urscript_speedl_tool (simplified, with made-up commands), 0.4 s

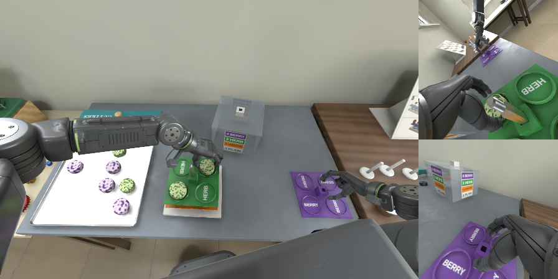R 401 597 239, -47 88 1, 2 1 100, 53, tips 13 6 105, 20 72 105, 5 72 106, -8 33 56, -18 33 50. L -9 538 298, 0 100 0, -100 0 -7, 52, tips 12 -7 105, 20 -71 106, 6 -72 105, -9 -34 52, -18 -34 46. Base. Camera 655, 0 80 60, 100 0 0

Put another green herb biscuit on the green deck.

right: speedl(in_tool([-0.001, 0.000, 0.000, 0.00, 0.00, 0.00]), a=5)
right: rq_move(87)
right: set_thumb([0.000, 0.000, 0.000])
right: set_index([0.000, 0.000, 0.000])
right: set_middle([0.000, 0.000, 0.000])
right: set_ring([0.000, 0.000, 0.000])
right: set_little([0.000, 0.000, 0.000])
left: speedl(in_tool([-0.074, 0.180, -0.043, -0.01, -0.01, -0.33]), a=5)
left: rq_move(20)
left: set_thumb([0.000, 0.014, 0.000])
left: set_index([0.000, -0.015, -0.001])
left: set_middle([0.000, -0.015, -0.001])
left: set_ring([0.000, 0.000, 0.003])
left: set_little([0.002, 0.002, 0.007])
set_base([0.000, 0.000, 0.000])
